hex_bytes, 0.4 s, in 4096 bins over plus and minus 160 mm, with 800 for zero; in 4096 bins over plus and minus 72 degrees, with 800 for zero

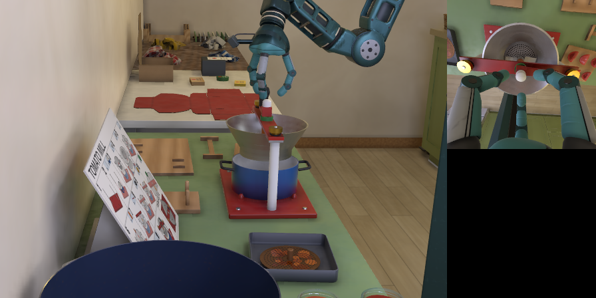R 116 323 1543, -1 100 0, 35 0 94, 50, tips 0 -33 152, 29 17 152, -29 17 152. Base. Camera 1356, 1 30 96, 100 -2 0

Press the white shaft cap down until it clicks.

8017FF5FC800800800AA0800800800800800800800800800800800800
